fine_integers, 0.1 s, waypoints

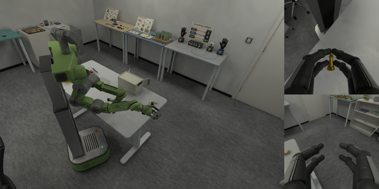R 600 -475 232, 82 -20 -54, -24 -97 0, 40, tips 18 -28 147, 18 28 146, -18 28 147, -18 -28 146. L 294 -154 91, -36 20 -91, 48 88 0, 0, tips 18 6 146, 18 -7 145, -18 -14 146, -18 12 147. Base. Camera 14 -1196 1202, 38 66 -64, 89 -45 6
60007,-47481,23238,26379,-3205,14465,3982,1842,-2770,14674,1842,2812,14648,-1842,2764,14654,-1842,-2805,14646,29378,-15353,9106,-6782,-26446,-1520,0,1842,641,14587,1842,-697,14548,-1842,-1410,14628,-1842,1198,14652,0,0,0

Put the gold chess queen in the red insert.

59978,-47473,23262,26373,-3204,14472,3982,1842,-2770,14674,1842,2812,14648,-1843,2764,14654,-1842,-2805,14646,29326,-15363,9083,-6802,-26588,-1431,0,1842,524,14456,1842,-480,14446,-1842,-834,14407,-1842,622,14425,-119,43,69
